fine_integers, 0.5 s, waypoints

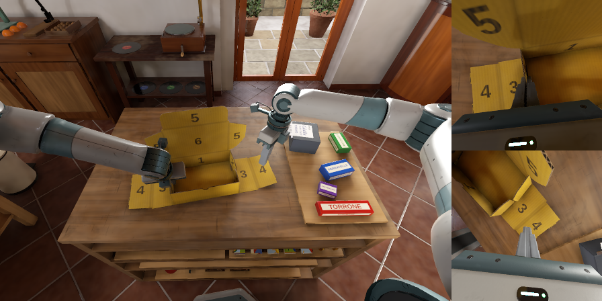R 570 -218 94, -6 14 -99, 67 -73 -14, 0. L 581 126 22, 38 2 -92, 4 -100 0, 2. Base. Head -9 49. Camera 129 -12 687, 65 -10 -75, -15 -99 0
56960,-21780,9447,-27911,-10780,25,0,58101,12645,2207,-30716,-561,-6128,246,0,0,0,-1503,8507

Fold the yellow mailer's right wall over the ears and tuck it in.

56699,-26067,8962,-28886,-4949,35,0,57926,12573,677,-30714,-465,-6004,15,-50,67,0,-1515,8498
